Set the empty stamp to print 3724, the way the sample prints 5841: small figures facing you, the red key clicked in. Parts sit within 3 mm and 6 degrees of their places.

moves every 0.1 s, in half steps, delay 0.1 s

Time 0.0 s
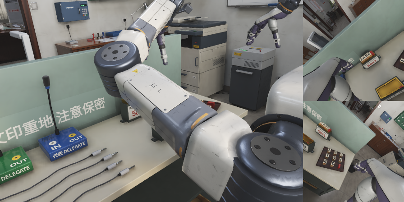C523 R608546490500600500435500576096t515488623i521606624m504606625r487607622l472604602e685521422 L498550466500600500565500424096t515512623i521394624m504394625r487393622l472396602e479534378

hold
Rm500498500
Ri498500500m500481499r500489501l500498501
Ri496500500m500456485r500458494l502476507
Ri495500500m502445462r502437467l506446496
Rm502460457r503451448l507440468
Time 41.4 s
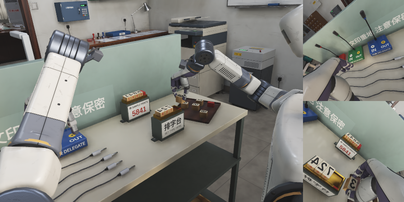C523 R522596484500600500432500573017t515525624i515568625m506545562r490542556l478541551e606595476 L434570386500600500587500450096t515512623i521394624m504394625r487393622l472396602e457561300

R475514477
R489514491500502500500
hold
hold
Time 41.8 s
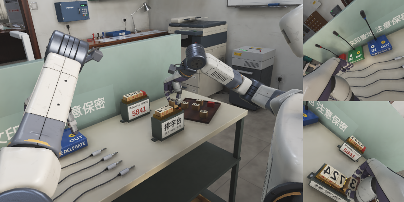C523 R516598478500600500436500576017t515525624i515568625m506545562r490542556l478541551e600594477 L434570386500600500587500450096t515512623i521394624m504394625r487393622l472396602e457561300

hold
R500504500
R500510500
R500514500
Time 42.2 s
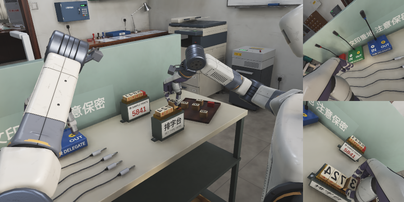C523 R515599478500600500436500577017t515525624i515568625m506545562r490542556l478541551e600594477 L434570386500600500587500450096t515512623i521394624m504394625r487393622l472396602e457561300

R498514499
R498514499
R497512497
R497510497
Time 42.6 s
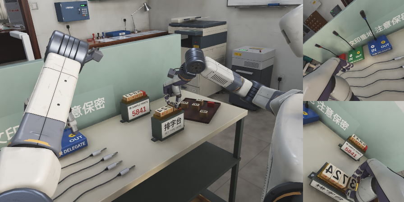C523 R515601478500600500436500577017t515525624i515568625m506545562r490542556l478541551e601595476 L434570386500600500587500450096t515512623i521394624m504394625r487393622l472396602e457561300

hold
R498504499
R500504500
hold
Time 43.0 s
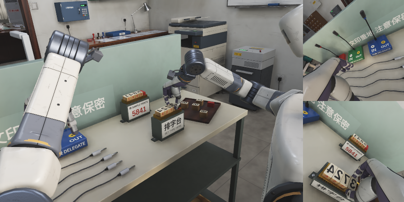C523 R515603477500600500436500577017t515525624i515568625m506545562r490542556l478541551e601596476 L434570386500600500587500450096t515512623i521394624m504394625r487393622l472396602e457561300

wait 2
Rt500511498i502490498
Rt501500500i500499500
Rt500498500i500502500
Rt500496500i500504500
